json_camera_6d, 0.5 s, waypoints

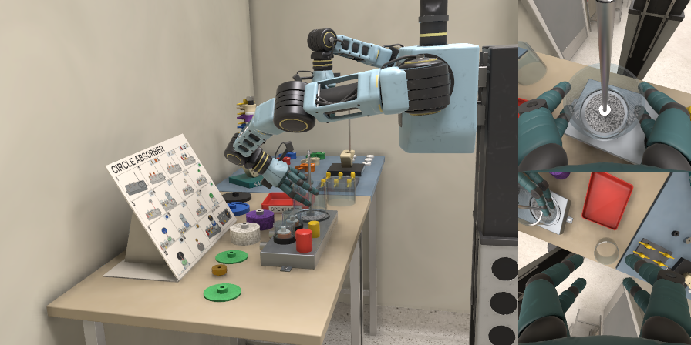R 197 -178 1643, 5 97 23, -14 -22 97, 54, tips 19 -35 131, 19 35 131, -19 34 131, -19 -35 131. L 133 52 1474, 84 52 15, 3 24 -97, 87, tips 19 51 131, 19 -52 132, -19 -52 132, -19 51 132. Base. Camera 506, -5 -97 -23
{"right": {"position": [0.197, -0.178, 1.643], "rotation": [-0.989, 0.078, -0.123, -0.138, -0.219, 0.966], "gripper": 0.054, "thumb": [0.019, -0.035, 0.131], "index": [0.019, 0.035, 0.131], "middle": [-0.019, 0.034, 0.131], "ring": [-0.019, -0.035, 0.131]}, "left": {"position": [0.133, 0.052, 1.474], "rotation": [0.542, -0.820, -0.181, 0.033, 0.236, -0.971], "gripper": 0.087, "thumb": [0.019, 0.051, 0.131], "index": [0.019, -0.052, 0.132], "middle": [-0.019, -0.052, 0.132], "ring": [-0.019, 0.051, 0.132]}, "base": [0.000, 0.000, 0.000]}

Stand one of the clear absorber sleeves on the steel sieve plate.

{"right": {"position": [0.197, -0.178, 1.643], "rotation": [-0.989, 0.078, -0.123, -0.138, -0.220, 0.966], "gripper": 0.054, "thumb": [0.019, -0.035, 0.131], "index": [0.019, 0.035, 0.131], "middle": [-0.019, 0.035, 0.131], "ring": [-0.019, -0.036, 0.131]}, "left": {"position": [0.135, 0.057, 1.474], "rotation": [0.544, -0.821, -0.173, 0.032, 0.227, -0.973], "gripper": 0.072, "thumb": [0.019, 0.041, 0.132], "index": [0.019, -0.034, 0.133], "middle": [-0.019, -0.036, 0.133], "ring": [-0.019, 0.036, 0.132]}, "base": [0.000, 0.000, 0.000]}
